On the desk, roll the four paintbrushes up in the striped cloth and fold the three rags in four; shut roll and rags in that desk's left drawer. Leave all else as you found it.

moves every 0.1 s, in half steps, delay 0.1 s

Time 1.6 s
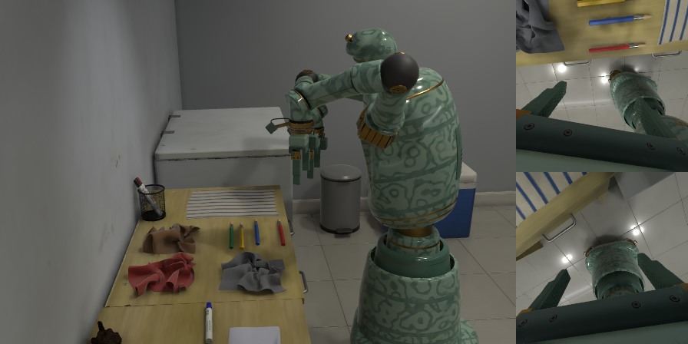C520 R546667708500600499528501596110e546601780 L527639620499600499529501596110e582561579

hold
B501500502
B505500508
R500500500 L500500500 B509501516
B514502523
B518502529
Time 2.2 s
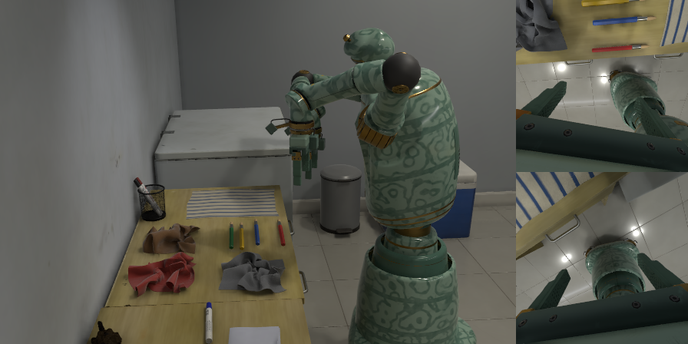C520 R543667706500600499525501597110e542601779 L527639617499600499526501597110e583561578

B521503535
B522503539
B524503541
B525503542
B524503541
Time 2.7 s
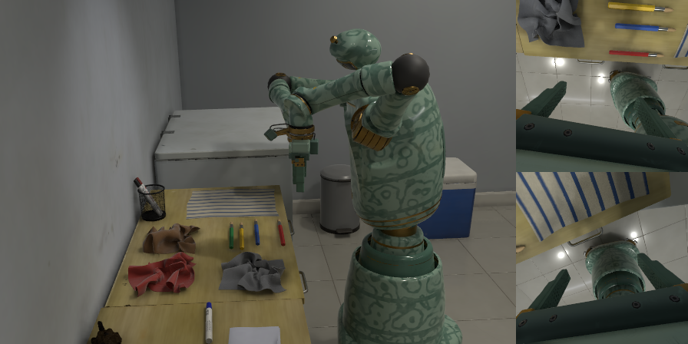C520 R529667695500600499511501599110e519601767 L526639604499600499512501599110e587561574

B523503540
B521503535
B519503531
B515502524
B510501517
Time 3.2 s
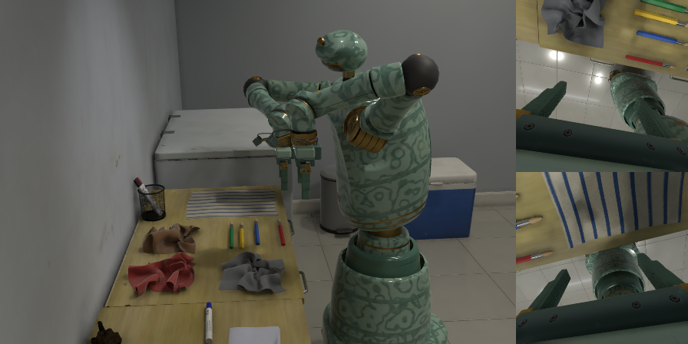C520 R518667682500600499498501600110e497601752 L527640592500600499498501600110e592561570

B505500510
hold
hold
hold
hold
R495498519500486500493 L492512514500516500493
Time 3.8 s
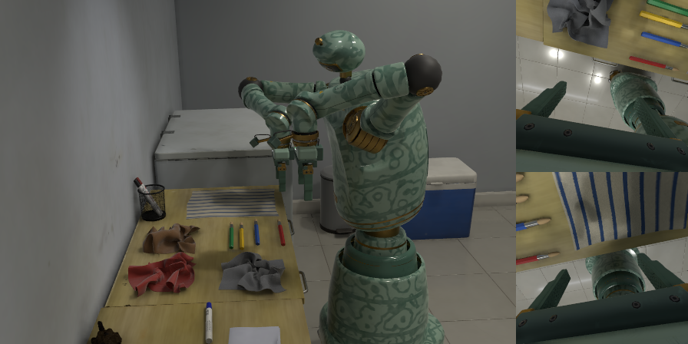C520 R516667680500600499495501600110e493601748 L527639591500600499496501600110e593561570

R492498540500472500487 L485524528500532500487
R489498547500466500500 L482528535500536500500
R491498546500466500493 L483528534500536500493
R492498545502466499500 L483528534500538500500
R491498546502466499493 L482530535503538501493
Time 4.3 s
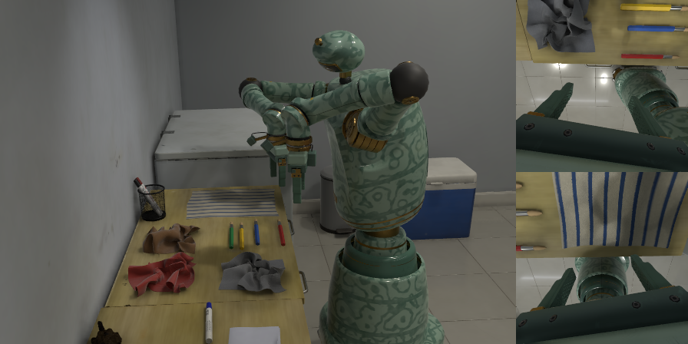C520 R514667689500600499472501596090e493604759 L523645597500600499521501598090e583565565

R489498547500466500500e510520550 L482530535503536501500
R490500544500466500494e512522549 L482528532500536500494
R491500546501466502500e513516548 L483528534500538500500
R491498546503468501493e515514547 L483528534503536501493
R490498544502468499500e518514548 L484528531503536501500
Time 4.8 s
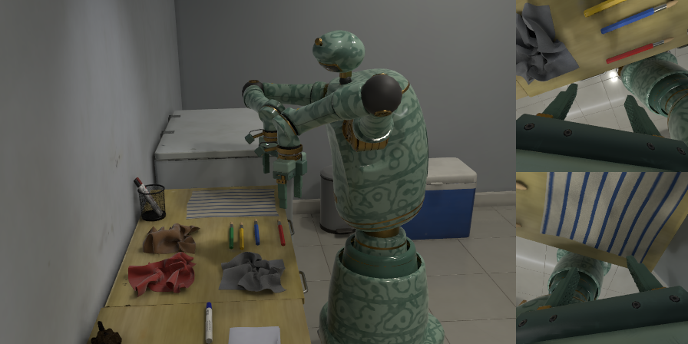C520 R511667702500600499443501582077e496608773 L518654606500600499554500584077e567571561

R490500544500466500493 L486528530501536502495
R492504545500466500500 L488528531500536500500
R491504543500466500494 L493528528500534500495
R493506542502466499500 L496528524501532502500
R493506542502466499493 L498528523503530501495
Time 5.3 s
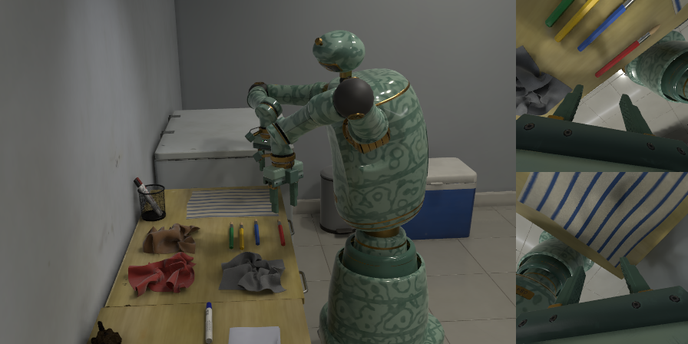C520 R508667714500600499420501559057e502613786 L514662615501600500579500561060e552573564

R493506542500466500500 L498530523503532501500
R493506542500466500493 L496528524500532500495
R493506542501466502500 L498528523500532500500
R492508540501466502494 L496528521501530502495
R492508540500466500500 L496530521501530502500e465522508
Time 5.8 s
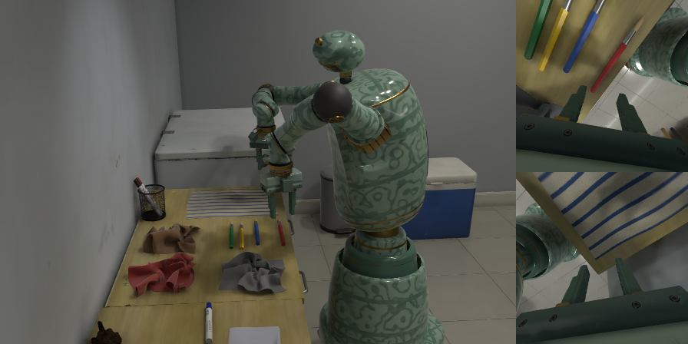C520 R505669725500600500405500531043e509617798 L513670621501600500594499535050e541575567

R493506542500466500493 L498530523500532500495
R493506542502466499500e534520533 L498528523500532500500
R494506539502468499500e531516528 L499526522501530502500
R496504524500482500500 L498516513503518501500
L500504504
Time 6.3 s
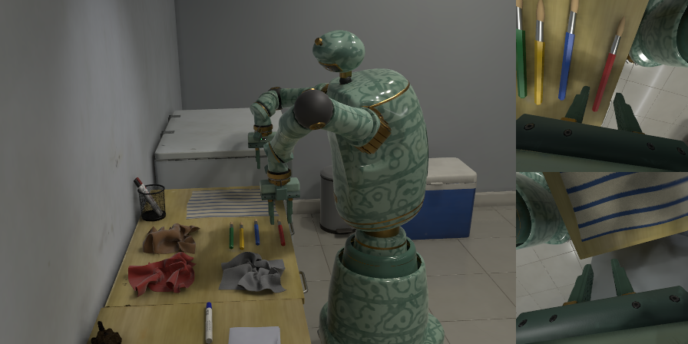C520 R503671736500600500400500499030e519621807 L512678627500600500600500506040e530580572

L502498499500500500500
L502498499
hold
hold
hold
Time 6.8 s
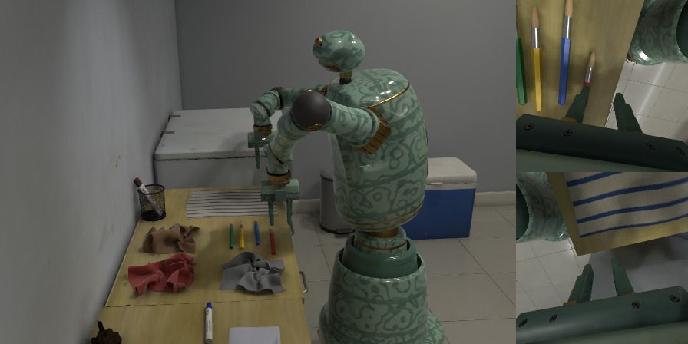C520 R502672737500600500400500497030e520622808 L512679627500600500600500503040e530581572

L492502486500500500497
L484504474500500500495
L481506469
L481506469500500500497
R501500502500498500500 L481506474
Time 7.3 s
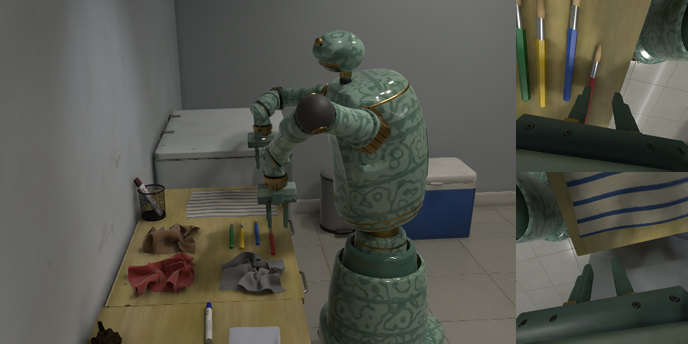C520 R502671737500600500400500497030e519622808 L509680623501600500600499503035e532582569

L485508476
L489514483
L494516490
L498518497
L502518499
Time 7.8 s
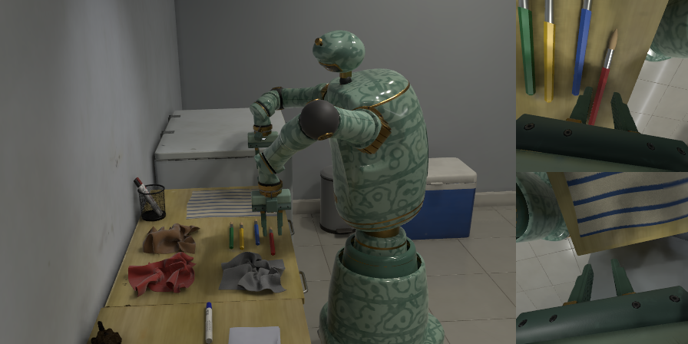C520 R502672737500600500400500496030e520622808 L505683617501600500600499503032e534585567

L500510500
R502498499
hold
L503500501501500502500
hold
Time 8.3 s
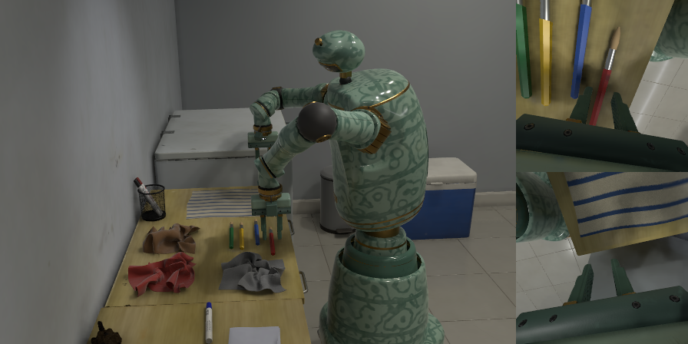C520 R503671737500600500400500496030e520622808 L505686617501600500600499503032e533587567

hold
hold
L500500500
L500502500
L500504500
L500504500
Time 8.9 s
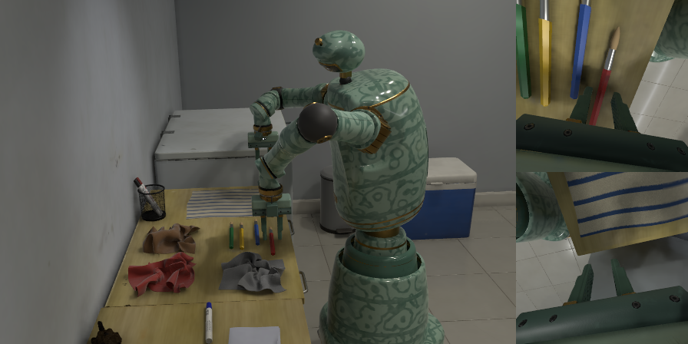C520 R503671737500600500400500496030e520622808 L505686617500600500600500503032e533587567

hold
L502502499
L502504499
L500504500
L501504502
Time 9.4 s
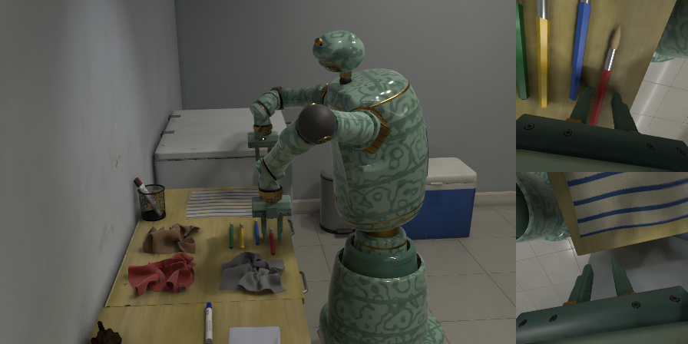C520 R503671737500600500400500496030e520622808 L505687617500600501600500503032e533588567

L501504502
L502504499
L502504499
L502504499
L500502500
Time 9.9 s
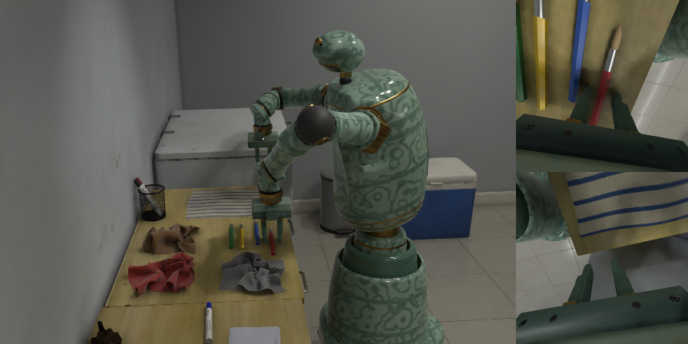C520 R503671737500600500400500496030e520622808 L505689617500600501600500503032e532588567

L500500500
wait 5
L500496500
L500494500500500500496
hold
L502498499500500500496
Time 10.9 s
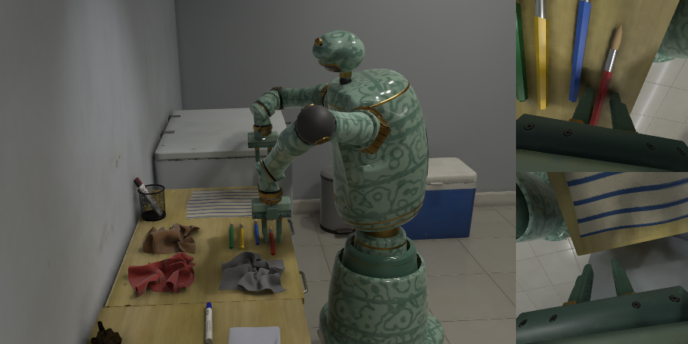C520 R503671737500600500400500496030e520622808 L505688617500600500600500503028e532588567

hold
L502500499500500500496
hold
L501498502500500500496
L501498502
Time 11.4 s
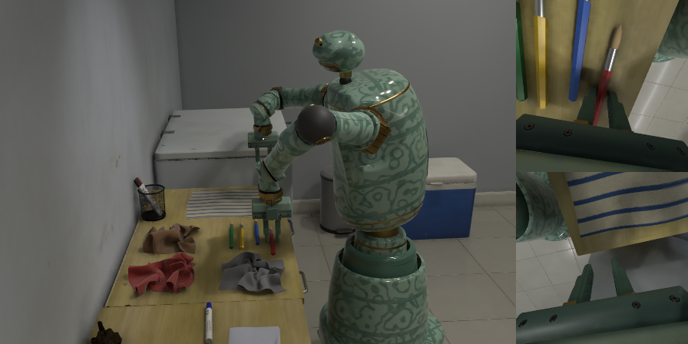C520 R503671737500600500400500496030e520622808 L505688617500600500600500503016e532588567

L500498500500500500496
hold
L500500500500500500497
hold
L503500501500500500497
L502500499500500500497
L502500499500500500497
L500500500500500500497
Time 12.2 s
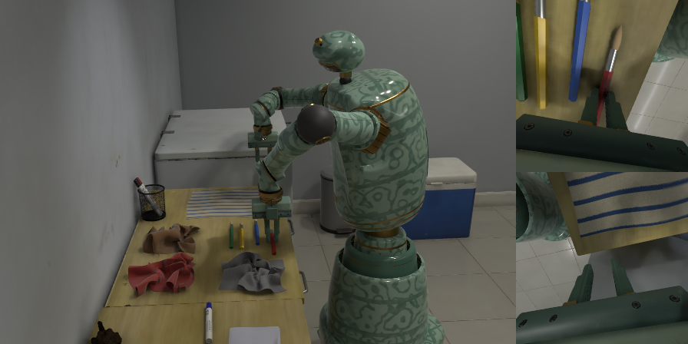C520 R503671737500600500400500496030e520622808 L505688617500600500600500503013e532588567

L500500500500500500497
L500500500500500500497
L500500500500500500497
L501496502498500501497
L500482504498500501497
L496466509500500500497
L493462519500500500497
L492466529500500500497
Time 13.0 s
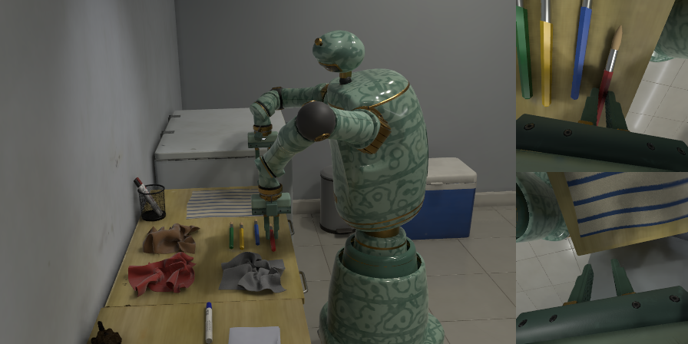C520 R503671737500600500400500496030e520622808 L505684618500600500600500503013e533585568

L490476544500500500497
L486486558500500500497e459492537
L482494570500500500497e450514538
L482498577500500500497e445526544
Re500500500 L482500582500500500497e445530548
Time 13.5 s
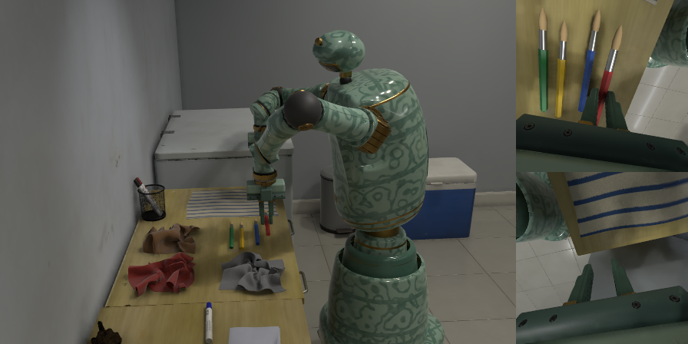C520 R503671737500600500400500496030e520622808 L501679631500600500600500503013e524582577

L482500582502500499497e448530553
L482500584503500501497e452552544
L482498582501502502497e459600521
L487498555501500502497e475600506
L494500520503498501506e493552497
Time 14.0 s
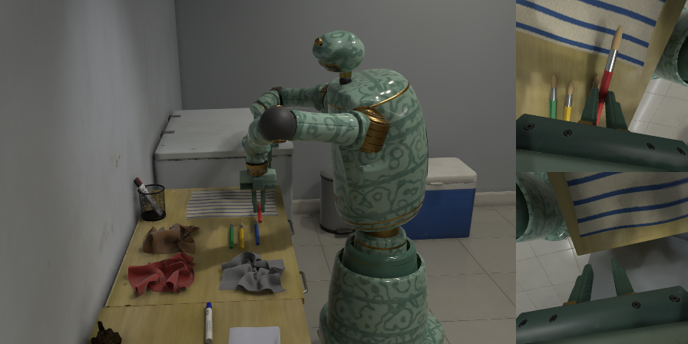C520 R502671737500600500400500496030e520621808 L496679654500600499600500503013e509597589

Le501516494
hold
hold
hold
L503474493e504468500
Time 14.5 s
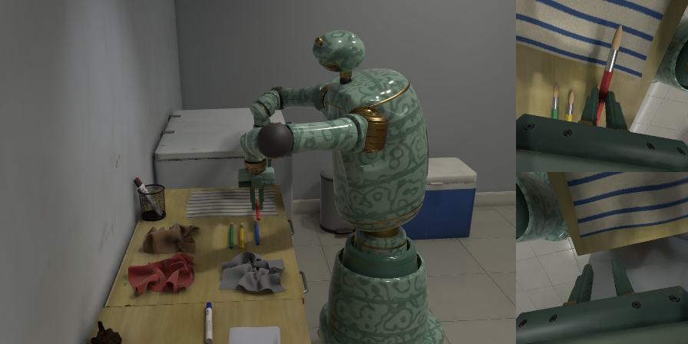C520 R503671737500600500400500496030e520621808 L495679657500600501600500504013e509603589

L503448489498502501500e511442495
L503436489e516442492
L505438490e517458489
L504440488e519462488
L503444489e518464491
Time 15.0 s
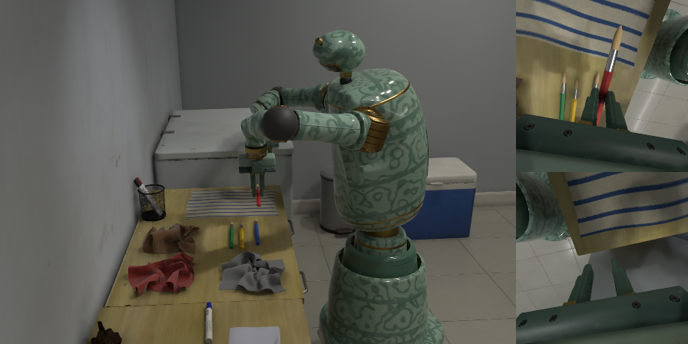C520 R503672737500600500400500496030e520621808 L496665654499600500600501503013e512592587

L501464494e510482496
Le503494498
hold
hold
L502500499
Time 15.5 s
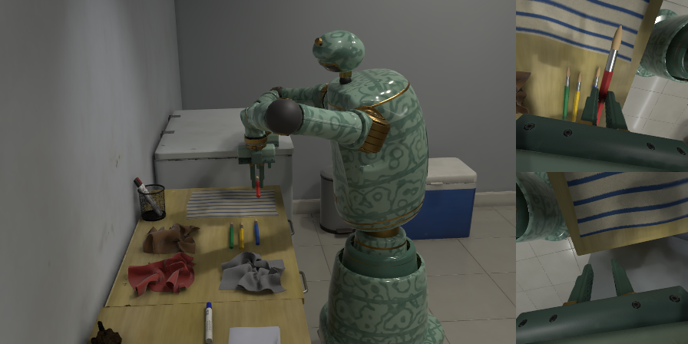C520 R503671737500600500400500496030e520621808 L496659653500600500600500503013e514587585

L501498497
L498498489500498500500
L495496480500496500500
L490492469500492500500
L487490456498490501500e525488473
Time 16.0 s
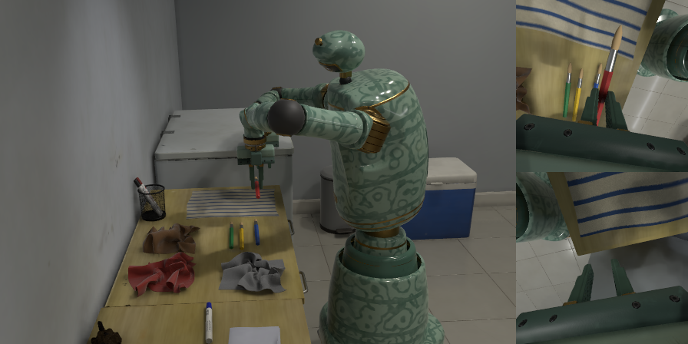C520 R503671737500600500400500496030e520622808 L495658650500600500600500505013e516587583

L487486445498488501500e537480468
L486480431500484500500e548480459
L487478421499482498500e554478457
L488474416497480499500e557476460
L493472413498478501500e564482458
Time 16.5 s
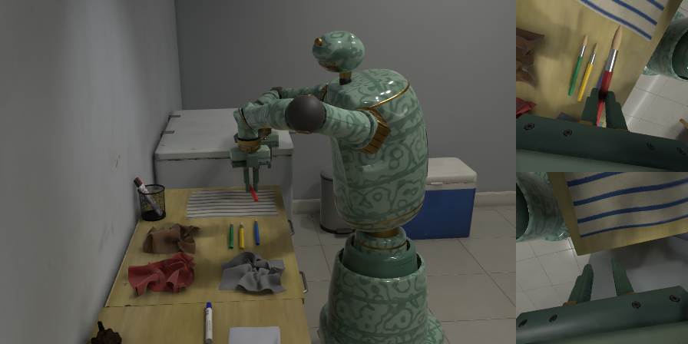C520 R502671737500600500400500496030e520622808 L491654632500600500598500519013e527583573

L499474411500478500500e567484461
L505474410499478498500e566486466
L512474413497476499500e567490468
L518476416497474499500e568496470
L522480418497476499500e566500473
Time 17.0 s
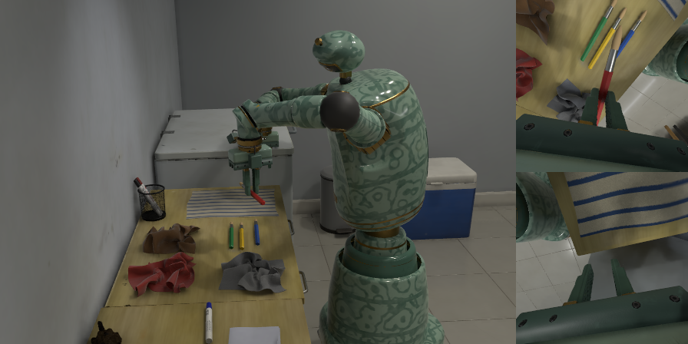C520 R503671737500600500400500496030e520622808 L492647608500600500592500540013e546580563

L525484423497476499500e565504476
L531490429498476501500e565508479
L537496437499478498500e563512480
L537502446499480498500e553518484
L536510456497480499500e549526484
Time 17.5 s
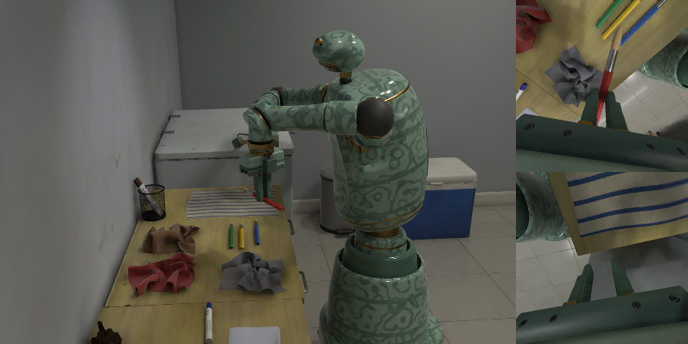C520 R503671737500600500400500496030e520622808 L501645589500600501581500559013e564583556

L537520465497484499500e544528487
L538532479499488498500
L534546502e522570482
L523544521e500602481
L511534529497504499500e483608487
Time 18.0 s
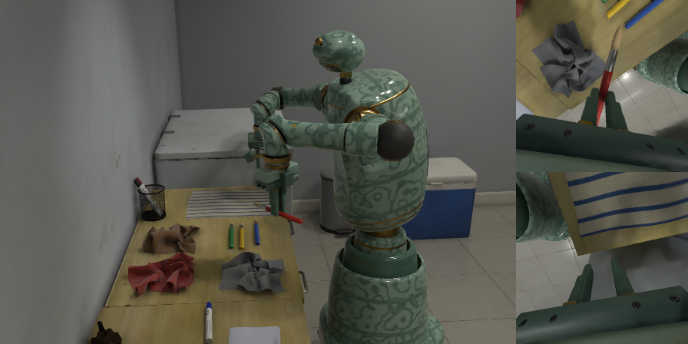C520 R503671737500600500400500496030e520622808 L510653584500600501574500567013e574595552

Re501500502 L502522529500508500500e475582497
L499518533500510500500e471554502
L498518539500512500500e465540505
L494516544500516500500e462532507
L493514546500518500500e459524509
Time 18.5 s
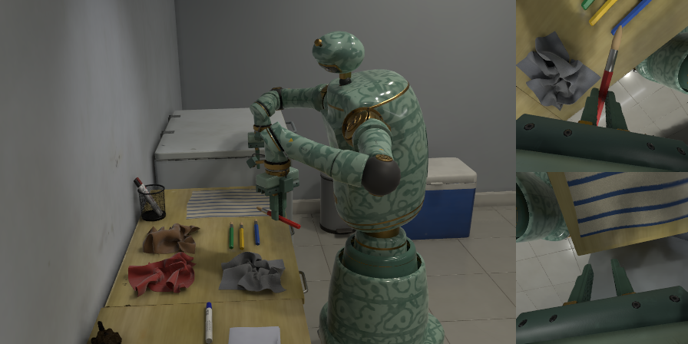C520 R502672737500600500400500496030e519622808 L509660594500600500580500560013e568615550

L493508549500520500500e454516509
L489506551500522500500e449510513
L490504553500524500500e451504512
L494502551501524502500e451498516
L493498549503524501500e455492514
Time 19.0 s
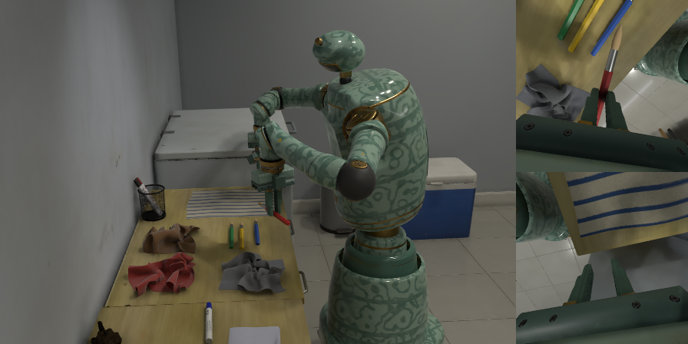C520 R503672737500600500400500496030e520622808 L507662608500600499591500542013e554619554

L493496546502526499500e454488517
L495494541500526500500e458484516
L497494537500524500500e465480512
L498494532502522499500e469478514
L498492527503520501500e477480512
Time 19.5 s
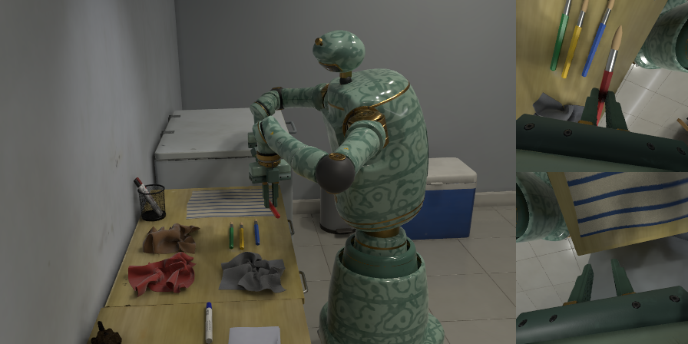C520 R503672737500600500400500496030e520622808 L505661619500600500598500520013e543615557

L499492522501518502500e482480509
L499494514500514500500e487482506
L497494511500512500500e490486504
L498494508500510500500e494490501
L500496504500506500500e495492503
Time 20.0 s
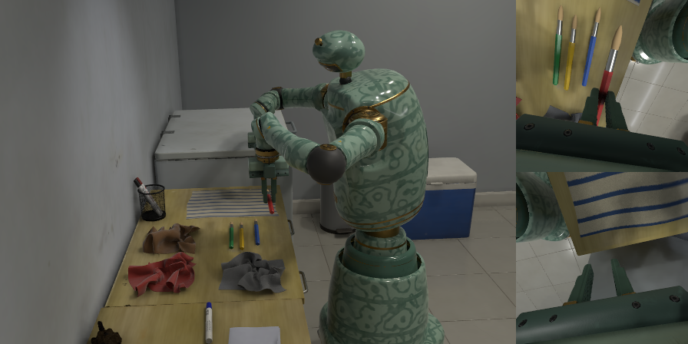C520 R503671737500600500400500496030e520622808 L504659624500600500600500505013e538610560

hold
hold
hold
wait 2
L494508532
L486518565
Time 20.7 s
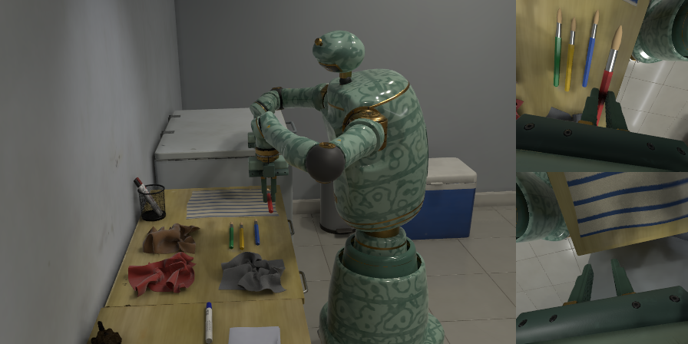C520 R503671737500600500400500496030e519622808 L504659625500600500600500504013e537609560

L480522578
L480520578
L483520576
L482522577
L482522577
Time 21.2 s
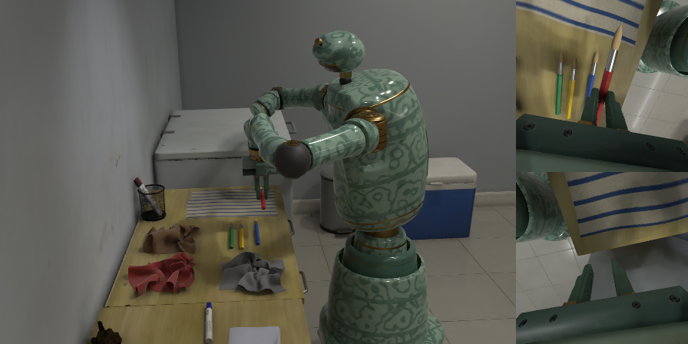C520 R503671737500600500400500496030e519622808 L498665646500600500600500504013e519612574

L481522575
L482522577
L482520577501500502500
L481520575
L481522575e472524573
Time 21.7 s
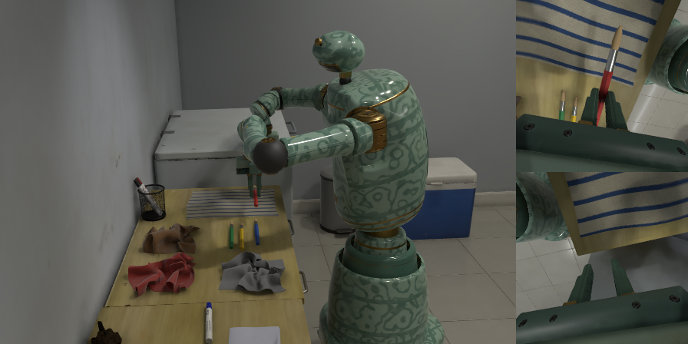C520 R502671737500600500400500496030e519622808 L493672667500600500600500503013e506615594

L482522577
L482522577
L482520570
L486522561
L491524546
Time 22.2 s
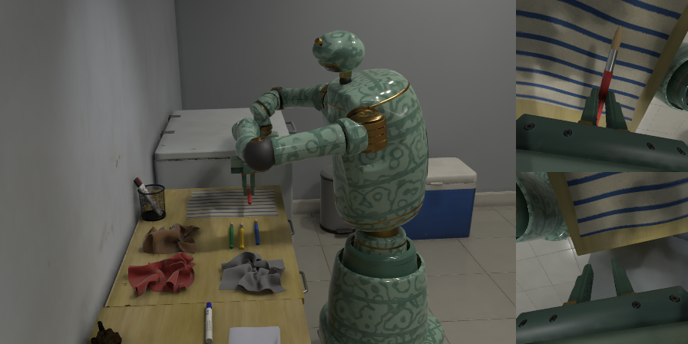C520 R502671737500600500400500496030e519622808 L488678687500600500600500503013e499620614

L494524532
L497524518
L499522510
L500520504
L502516503
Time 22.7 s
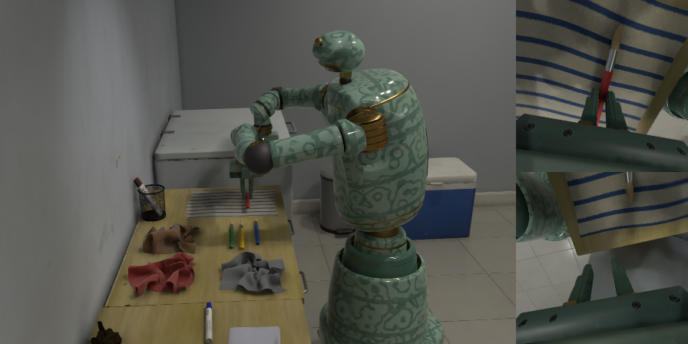C520 R503671737500600500400500496030e520622808 L486685693500600500600500504013e499625622

L501512502
L500508500
L500504500
hold
hold
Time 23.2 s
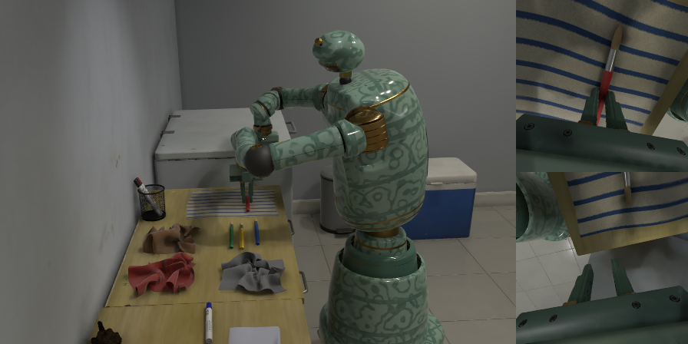C520 R502671737500600500400500496030e520622808 L487687694500600500600500504013e499627622

hold
hold
L502498499
hold
L502498499
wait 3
L500500500
L500502500
L502504499
L502504499
hold
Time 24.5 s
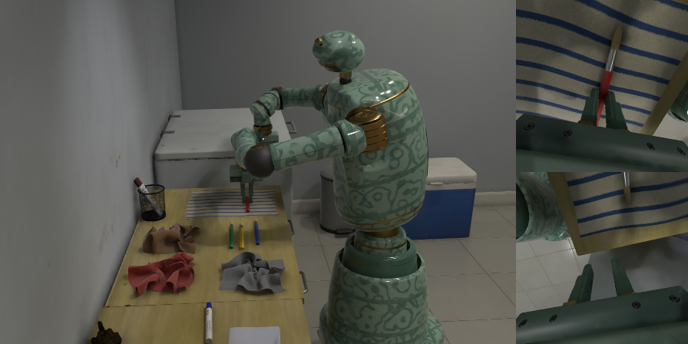C520 R503671737500600500400500496030e520622808 L487688694500600500600500504013e499628622

L500498500
hold
hold
L503500501
hold
hold
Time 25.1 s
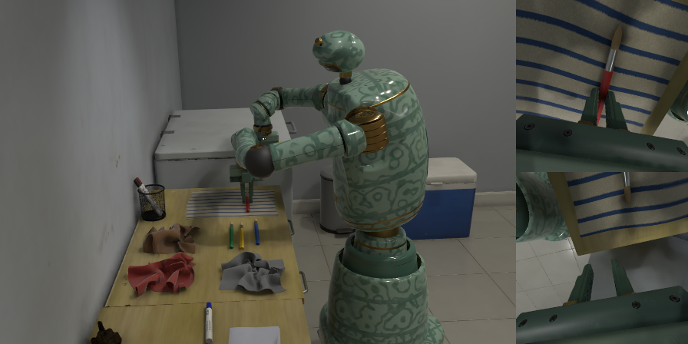C520 R503671737500600500400500496030e520622808 L487688694500600500600500504013e499628622

L500500500500500500511
hold
hold
L502498499
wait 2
L500488500
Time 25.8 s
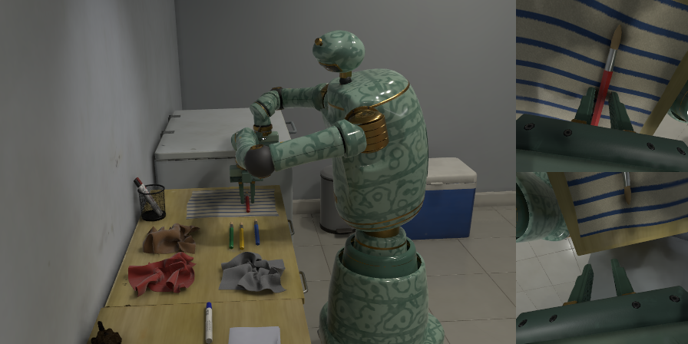C520 R503671737500600500400500496030e520622808 L487688694500600500600500504024e499628622

L499468498
L501466497
L502482499
hold
hold
